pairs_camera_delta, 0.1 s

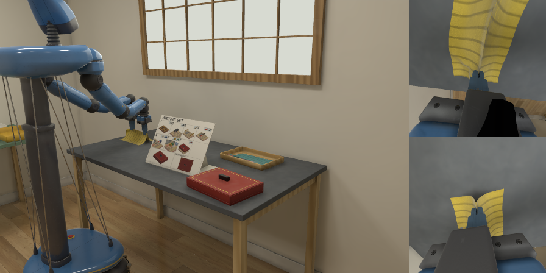R -431 -27 2502, 2 97 24, -69 19 -70, 2. L -545 -59 2610, 2 97 24, -70 18 -69, 2. Base. Camera 654, -2 -97 -25

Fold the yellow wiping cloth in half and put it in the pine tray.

R: position x=+0 y=-6 z=-2 grip=-2 | L: position x=+0 y=-6 z=-2 rotation rx=-0.1 ry=+0.0 rz=+0.1 grip=-1 | base forward=+0 left=+0 turn_left=+0.0
